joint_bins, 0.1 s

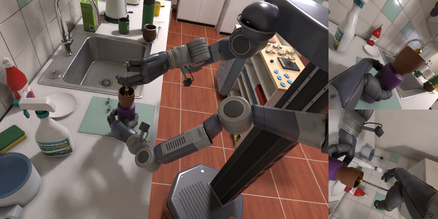R joints 71 44 -78 135 4 -76 -34, 482 -290 296, 64 -68 -36, 74 68 2, 64, tips 15 7 124, 24 86 126, 7 87 125, -10 40 66, -21 39 59. L joints -51 66 113 35 -3 -67 -40, 485 -288 93, -49 -84 -24, -86 51 0, 60, tips 15 -8 124, 24 -83 125, 7 -83 125, -10 -43 56, -22 -42 51. Torso joints 699. Base. Camera 661 214 720, -39 -56 -73, -89 43 14

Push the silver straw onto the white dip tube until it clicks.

120 138 147 124 155 116 131 171 128 128 128 128 128 128 128 128 128 128 128 128 128 128 128 128 128 128 128 128 128 128 120 128 128 128 128 128 128 128 128 128 128 128 128 128 128 128 128 128 128 128
